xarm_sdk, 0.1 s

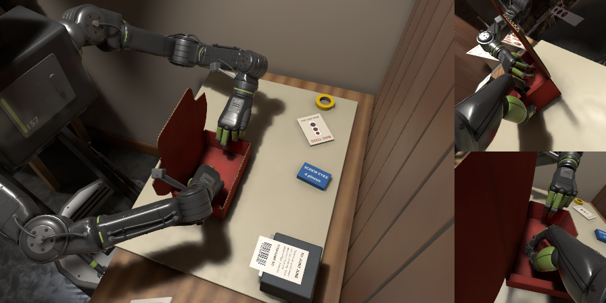R 436 103 28, -40 1 -92, -5 100 3, 0, tips 13 55 116, 23 53 123, 8 78 121, -10 44 55, -22 42 50. L 438 264 51, 4 -19 -98, -13 97 -20, 5, tips 16 -42 120, 23 -63 124, 6 -62 123, -10 -43 56, -22 -42 51. Base. Camera 809 -256 895, -34 47 -81, 84 54 -3
right.set_servo_cartesian([436.3, 102.6, 27.6, 178.1, -23.2, -176.1])
right.set_gripper_position(0)
right.move_thumb(13.3, 55.2, 116.0)
right.move_index(22.8, 52.9, 122.7)
right.move_middle(7.7, 78.2, 121.1)
right.move_ring(-9.9, 43.8, 55.4)
right.move_little(-22.1, 42.3, 50.0)
left.set_servo_cartesian([437.9, 264.3, 51.0, -168.6, 0.9, -172.1])
left.set_gripper_position(46)
left.move_thumb(16.2, -42.5, 120.3)
left.move_index(23.1, -63.2, 124.1)
left.move_middle(6.0, -62.0, 123.1)
left.move_ring(-10.0, -43.1, 55.9)
left.move_little(-21.7, -41.5, 51.2)
base.move(0.0, 0.0, 0.0)

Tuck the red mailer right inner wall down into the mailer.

right.set_servo_cartesian([435.6, 98.4, 13.7, 180.2, -23.8, -177.0])
right.set_gripper_position(190)
right.move_thumb(14.3, 37.1, 121.9)
right.move_index(23.8, 59.1, 124.8)
right.move_middle(6.3, 93.7, 125.1)
right.move_ring(-10.9, 44.6, 54.0)
right.move_little(-21.9, 42.7, 49.1)
left.set_servo_cartesian([436.4, 262.2, 32.9, -169.1, 0.0, -172.2])
left.set_gripper_position(2)
left.move_thumb(17.7, -56.3, 115.1)
left.move_index(22.0, -55.0, 121.8)
left.move_middle(5.8, -54.8, 121.1)
left.move_ring(-10.2, -43.3, 55.6)
left.move_little(-21.4, -41.5, 51.2)
base.move(0.0, -0.1, 0.0)
